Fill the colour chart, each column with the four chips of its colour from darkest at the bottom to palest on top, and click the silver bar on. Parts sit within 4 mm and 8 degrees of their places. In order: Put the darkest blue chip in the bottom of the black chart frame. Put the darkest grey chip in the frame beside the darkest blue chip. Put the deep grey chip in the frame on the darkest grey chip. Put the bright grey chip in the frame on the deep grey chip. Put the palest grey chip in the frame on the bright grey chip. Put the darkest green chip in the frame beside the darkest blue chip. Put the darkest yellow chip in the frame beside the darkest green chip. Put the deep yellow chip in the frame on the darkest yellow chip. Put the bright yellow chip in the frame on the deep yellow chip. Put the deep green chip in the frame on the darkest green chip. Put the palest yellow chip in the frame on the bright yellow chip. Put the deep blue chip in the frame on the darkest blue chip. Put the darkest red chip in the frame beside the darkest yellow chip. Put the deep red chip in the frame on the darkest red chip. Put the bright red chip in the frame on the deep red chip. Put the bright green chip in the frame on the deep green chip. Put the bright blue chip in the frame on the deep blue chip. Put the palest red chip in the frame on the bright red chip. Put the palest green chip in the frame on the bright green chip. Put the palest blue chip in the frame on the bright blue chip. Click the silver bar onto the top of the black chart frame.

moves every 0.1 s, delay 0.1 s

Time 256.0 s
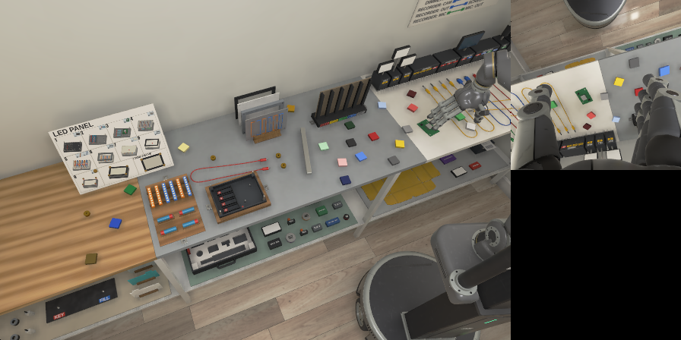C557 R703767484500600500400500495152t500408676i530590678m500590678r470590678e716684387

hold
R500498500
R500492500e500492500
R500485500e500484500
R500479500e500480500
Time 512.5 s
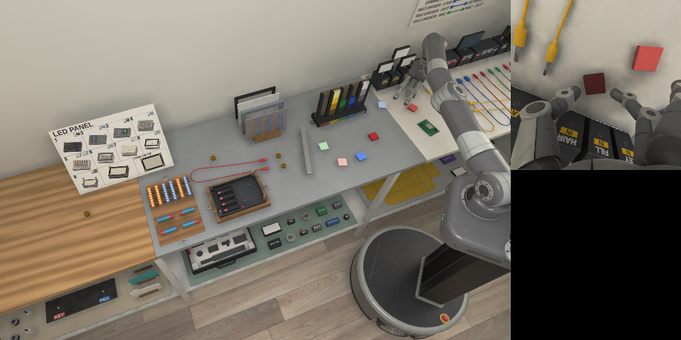C557 R705826587500600499433499426050t500462676i530624657m500535678r470625657e687745491

R500505500t500505500m500496500
R500503500t500505500m500496500
R499503500m500496500
Rt500505500m500496500
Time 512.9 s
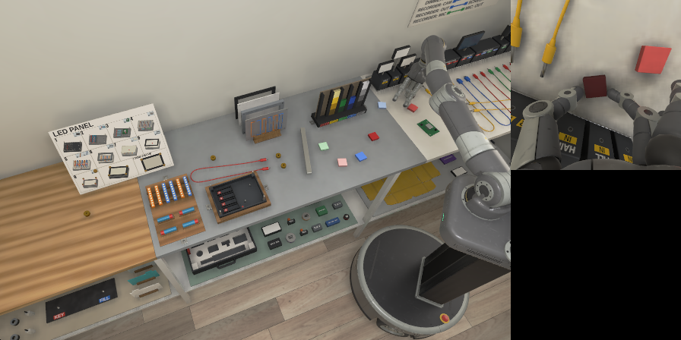C557 R705828587500600500433500426041t500466676i530624657m500531678r470625657e686747491

Rt500505500m500496500
Rt500501500m500499500
R499503499t500504499i500497503m500495499r500497503
Rt500505498i500494505m500493498r500493506
Ri500493506m500492498r500493506
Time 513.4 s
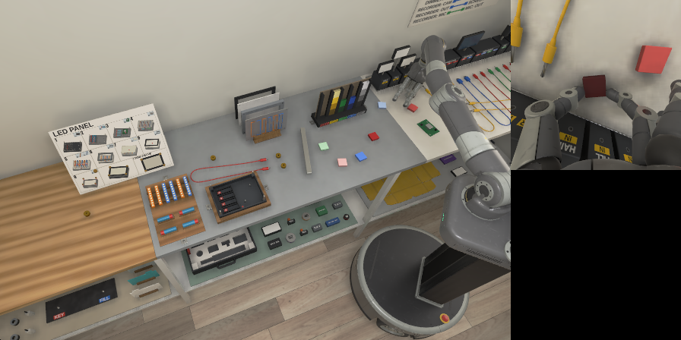C557 R705828587500600500433500426037t500468676i530623658m500528678r470624658e686747491

R499502499i500492506r500492506
R499497499500499501500t500505499i500492506r500492506
R498490498i500492506m500494499r500492506
R497479496503497503500i500492505r500492505
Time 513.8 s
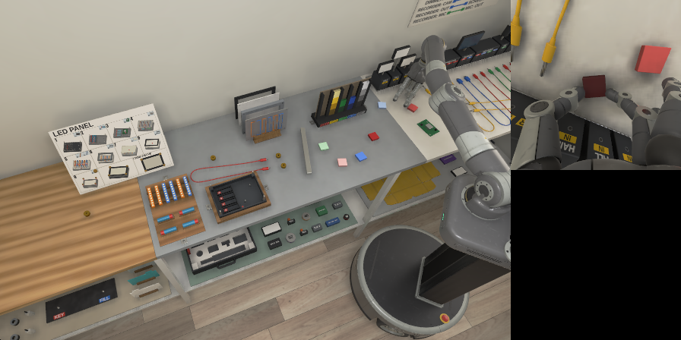C557 R705827587499600500434500425036t500468675i530614665m500527678r470614666e686746491

R493471494505495504500i500492505r500492505
R488466489507493506500i500492505m500493498r500494504
R482465485509492507500i500493504r500494504e460465483
R477465481510491509500e461465478
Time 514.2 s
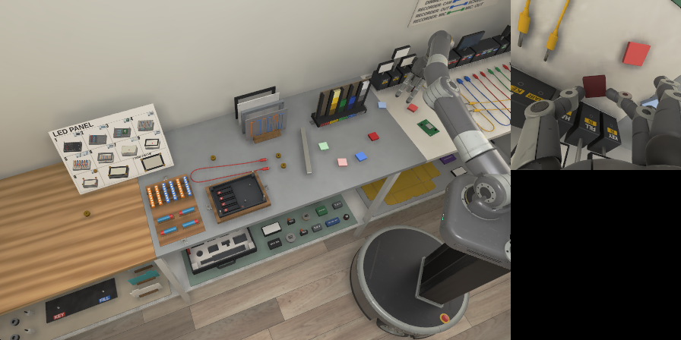C557 R700814584491599509440502420036t500469675i530604672m500528678r470605671e674734487

R471465478510490510500i500497502r500498501
R469468476509491511500
R467471474509492512500
R465473474508493513500
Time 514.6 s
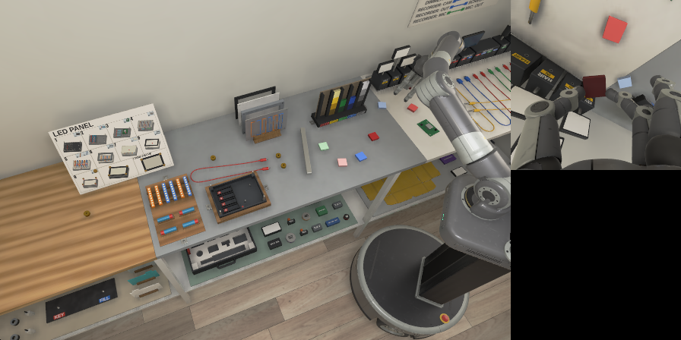C557 R687800574473594522451507413036t500469676i530601674m500528678r470602673e659718476

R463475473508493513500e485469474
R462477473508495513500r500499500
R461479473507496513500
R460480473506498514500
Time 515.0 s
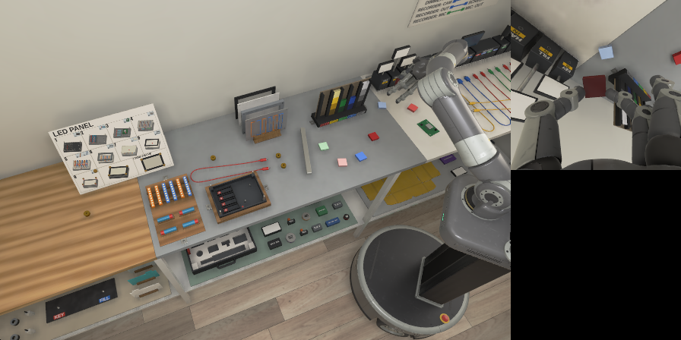C557 R670788562454583532457510410036t500469676i530600674m500528678r470602673e651703463

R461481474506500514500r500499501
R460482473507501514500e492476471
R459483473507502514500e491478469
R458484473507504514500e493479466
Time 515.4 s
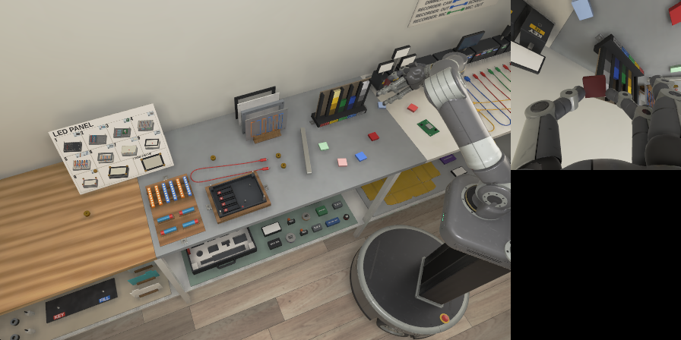C557 R652780550438567541454511412036t500469676i530600674m500528678r470601674e647691449

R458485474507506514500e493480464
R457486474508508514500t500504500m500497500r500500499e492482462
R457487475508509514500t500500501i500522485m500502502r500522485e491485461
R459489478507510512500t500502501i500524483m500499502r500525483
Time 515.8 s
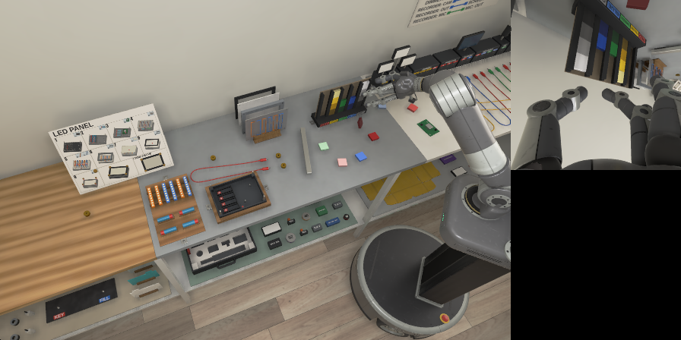C557 R633773539431548554443510419024t500474675i530601674m500521676r470600674e643682433

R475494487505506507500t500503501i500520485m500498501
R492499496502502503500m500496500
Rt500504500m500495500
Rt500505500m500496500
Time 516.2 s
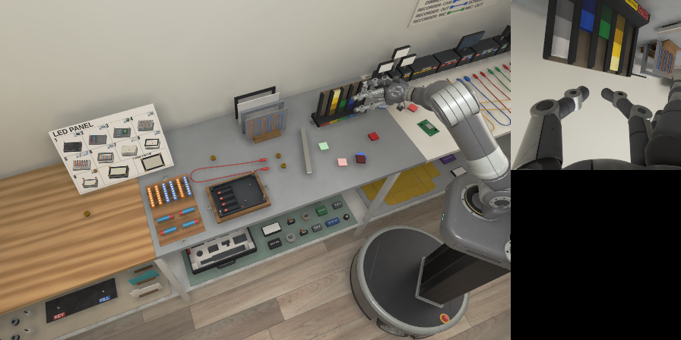C557 R624770534432538562435509424020t500476676i530624657m500519678r470623659e640680422

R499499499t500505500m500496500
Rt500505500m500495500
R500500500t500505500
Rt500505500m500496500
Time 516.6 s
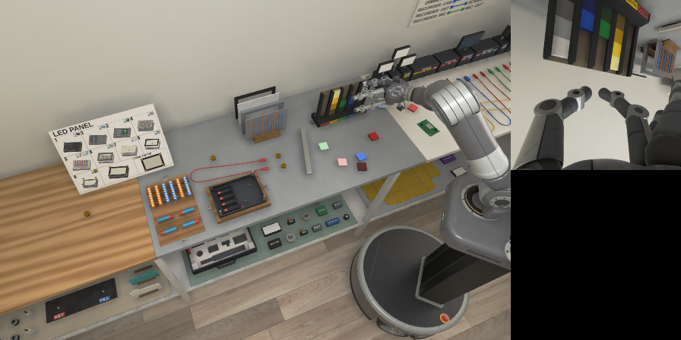C557 R624770534432538562436509424010t500481676i530624657m500514678r470623659e641680423

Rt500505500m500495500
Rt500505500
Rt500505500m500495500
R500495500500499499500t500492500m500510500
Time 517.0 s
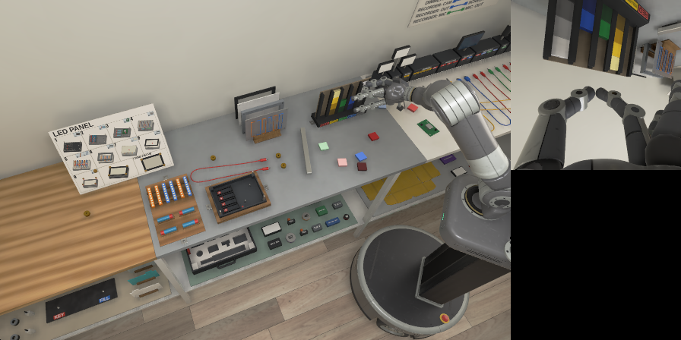C557 R624770534432538562436509424000t500487676i530624657m500509678r470623659e641680423

R500485500501498498500t500482500m500519500
R501475498501495496500t500474500m500527500
R501467496501490493500t500478500m500522500
R501463493502487491500e514484485
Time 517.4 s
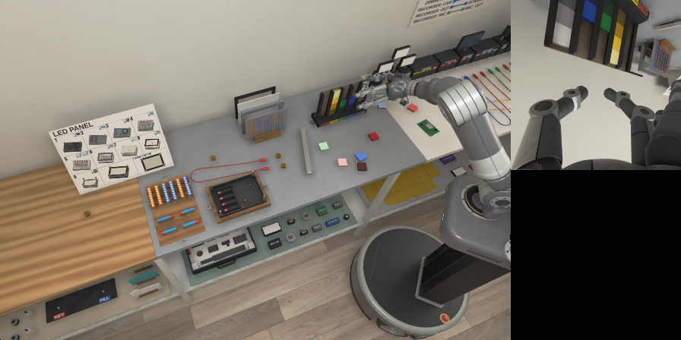C557 R624762533430541558441513420037t500470676i530624657m500529678r470623659e643676420

R502462489503486490500e513486483
R501464483503485489500
R502467478503485489500
R503473473503485489500
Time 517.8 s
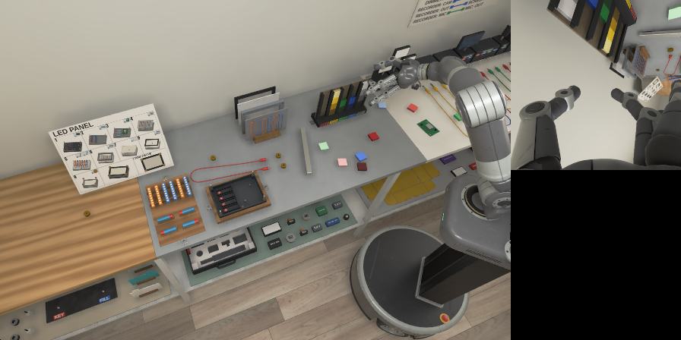C557 R625746527426550545462525411056t500460676i530624657m500538678r470623659e650669412

R503480467503485488500
R502487463503485488500e504495475
R501495461502484489500e499498477
R500503461502484489500
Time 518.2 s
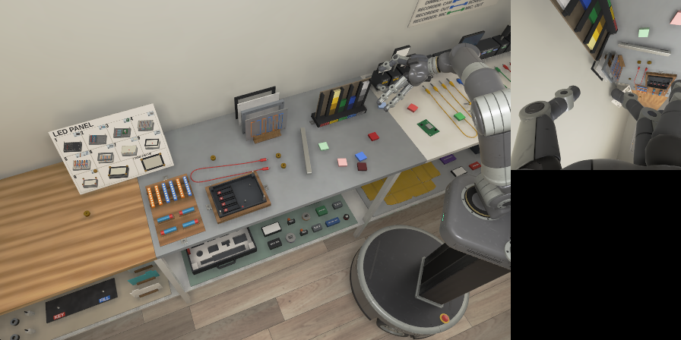C557 R627739512427561532488534407056t500459676i530624657m500538678r470623659e654665401

R499510462502484489500
R498515463502485489500
R498519465503485489500
R498523467503484488500
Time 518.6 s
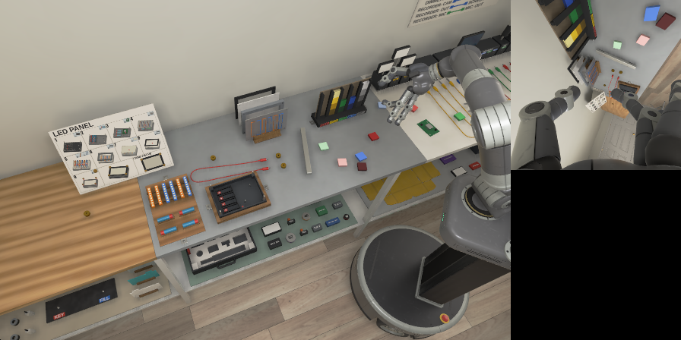C557 R627744496433572519515538409056t500459676i530624657m500538678r470623659e651667391

R497526469502484488500
R496529473502485489500
R496531475502485489500
R495533478502485488500e479518491
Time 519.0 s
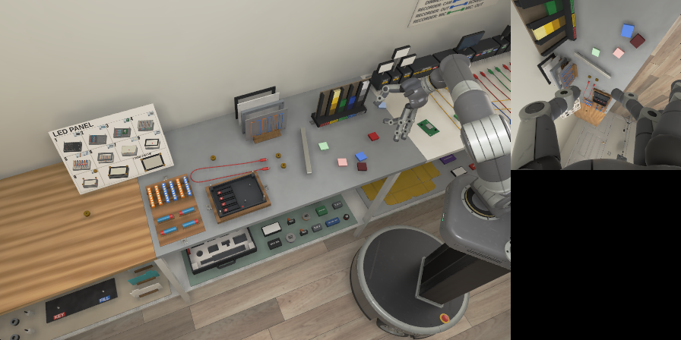C557 R626756482443582508542537417056t500459676i530624657m500538678r470623659e645671385

R495535481503485488500e477521492
R495536484503485489500e478522493
R496536486503485489500e478523495
R496537488503485488500
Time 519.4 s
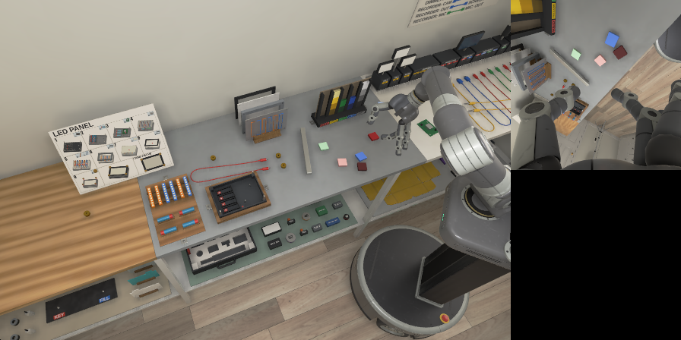C557 R624772474458591500566531432056t500459676i530624657m500538678r470623659e636680381

R495538490503486488500
R495539492503486489500
R496539494503486489500
R497540495503485489500e478535494
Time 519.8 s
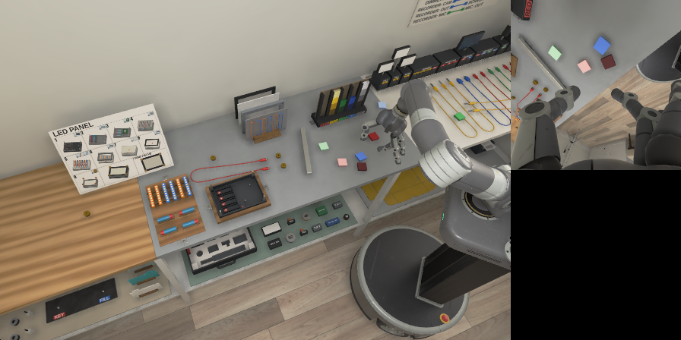C557 R622789470475597497584520450056t500459676i530624657m500538678r470623659e626691379

R497540496503485489500e479538493
R497538498503486489500e482536492
R498533498503488490500e486533492
R498528499503490492500
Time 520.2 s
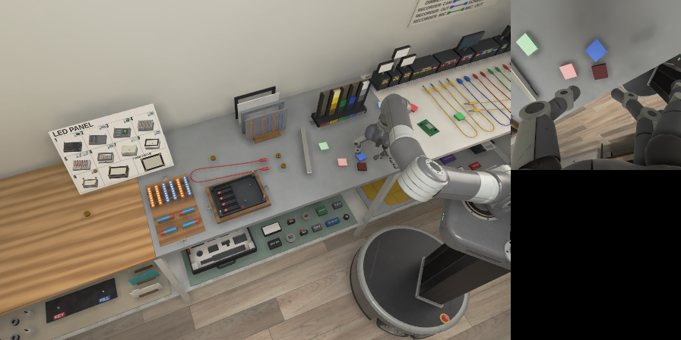C557 R622806468492600497595507471056t500459676i530624657m500538678r470623659e617707377

R499524499502493494500
R499517500501495496500
R500510500
R500505499501499500500
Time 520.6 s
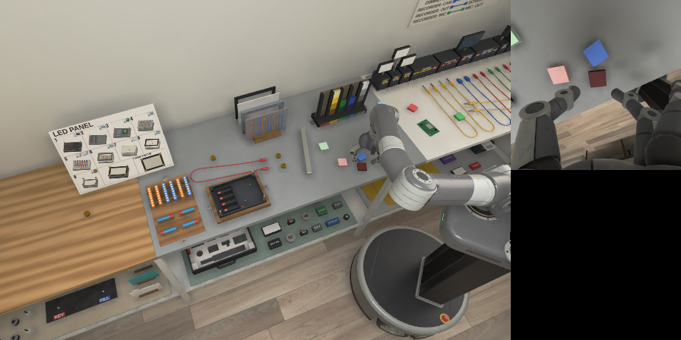C557 R621816468501600499598499481056t500459676i530624657m500538678r470623659e614717375

R500502500
R500500500500500500500
hold
R500500500
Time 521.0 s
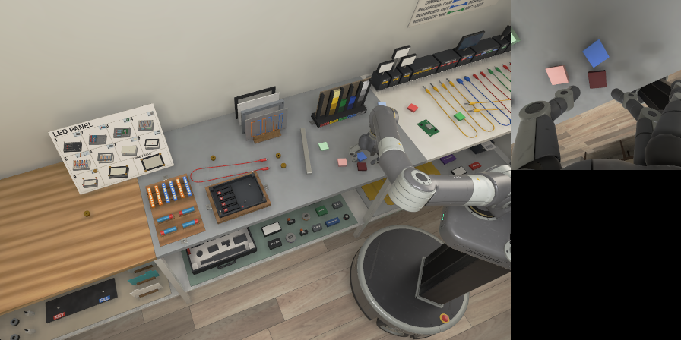C557 R621817468501600500598499482056t500459676i530624657m500538678r470623659e613718374

hold
hold
R502506498
R504512497
R504518498
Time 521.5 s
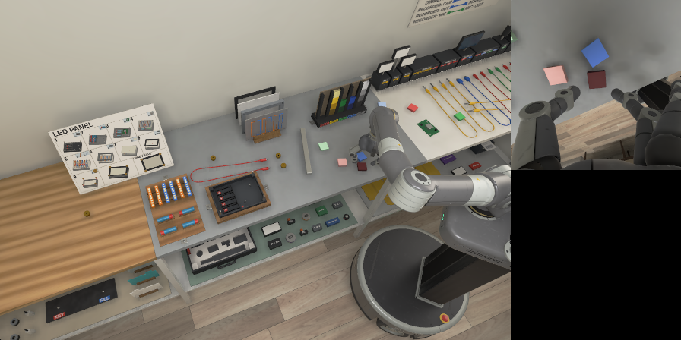C557 R622819467501600499598499482056t500459676i530624657m500538678r470623659e613718374

R502520499t500504500m500496500
R501518499t500505500m500495500e496513500
R500514499t500505500m500495500
R500509500t500505500m500495500
